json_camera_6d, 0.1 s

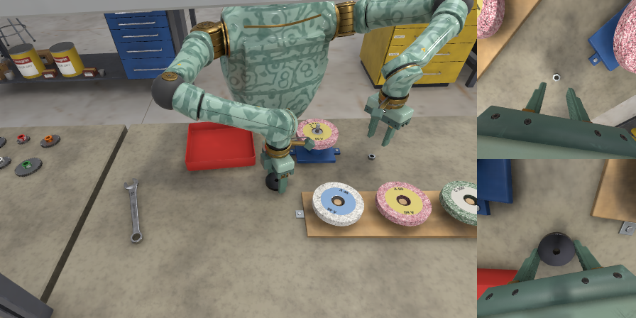R 112 62 870, 6 70 71, 33 66 -68, 65. L 411 -64 864, 7 71 70, -54 -57 62, 40. Base. Camera 678, -6 -71 -71
{"right": {"position": [0.112, 0.062, 0.870], "rotation": [0.943, -0.274, 0.187, 0.326, 0.659, -0.678], "gripper": 0.065}, "left": {"position": [0.411, -0.064, 0.864], "rotation": [-0.842, 0.418, -0.342, -0.536, -0.569, 0.624], "gripper": 0.040}, "base": [0.000, 0.000, 0.000]}

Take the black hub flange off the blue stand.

{"right": {"position": [0.113, 0.063, 0.871], "rotation": [0.943, -0.274, 0.188, 0.326, 0.660, -0.677], "gripper": 0.080}, "left": {"position": [0.411, -0.064, 0.865], "rotation": [-0.841, 0.419, -0.342, -0.536, -0.568, 0.624], "gripper": 0.040}, "base": [0.000, 0.000, 0.000]}
